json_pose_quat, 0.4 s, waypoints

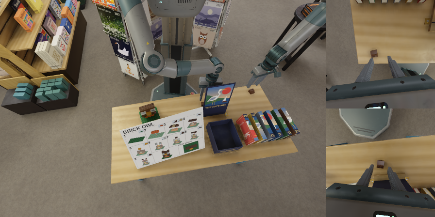R 328 231 68, 17 0 -98, -3 100 0, 52. L 203 537 89, 0 0 -100, 40 -92 0, 52. Base. Camera 863 59 910, -46 -10 -88, -12 99 -5
{"right": {"position": [0.328, 0.231, 0.068], "rotation": [0.087, -0.015, 0.996, 0.000], "gripper": 0.052}, "left": {"position": [0.203, 0.537, 0.089], "rotation": [0.002, 0.979, 0.205, -0.002], "gripper": 0.052}, "base": [0.000, 0.000, 0.000]}

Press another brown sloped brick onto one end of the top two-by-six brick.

{"right": {"position": [0.328, 0.232, 0.068], "rotation": [0.087, -0.015, 0.996, 0.002]}, "left": {"position": [0.199, 0.569, 0.067], "rotation": [-0.001, 0.972, 0.235, 0.001]}, "base": [0.000, 0.000, 0.001]}
